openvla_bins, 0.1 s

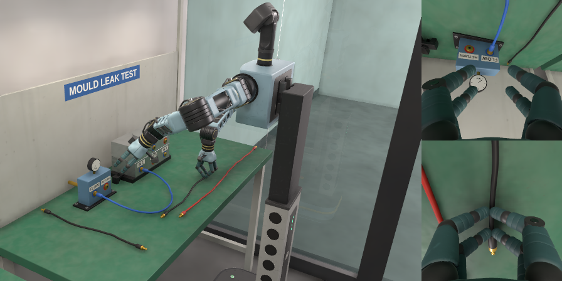R -23 167 2057, -6 92 38, -89 -22 39, 0, tips 19 -10 127, 19 5 125, -19 7 126, -19 -7 126. L -351 96 1666, -68 64 34, -17 31 -93, 45, tips 18 31 131, 19 -31 131, -19 -31 131, -19 30 131. Base. Camera 948, 7 -92 -38

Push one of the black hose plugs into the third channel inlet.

128 128 128 128 128 128 60 128 128 128 128 129 128 128 129 128 128 127 128 128 128 128 128 128 128 103 128 128 128 128 128 128 128 128 128 128 128 128 128 128 128
